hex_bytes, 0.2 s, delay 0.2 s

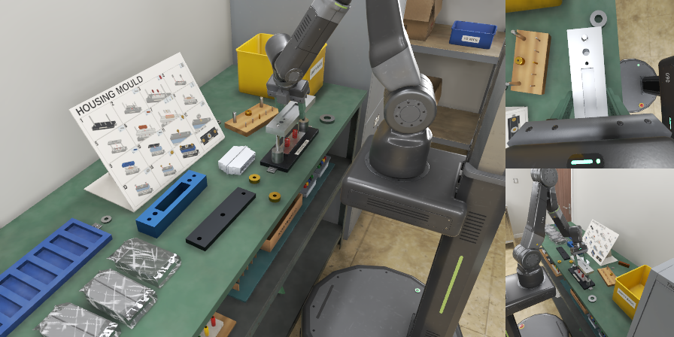R 102 631 1152, 16 94 30, 88 0 -47, 58. Base. Camera 761, -1 59 81, 100 2 0

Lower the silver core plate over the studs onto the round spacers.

7AD8018EC80080080090F800800800
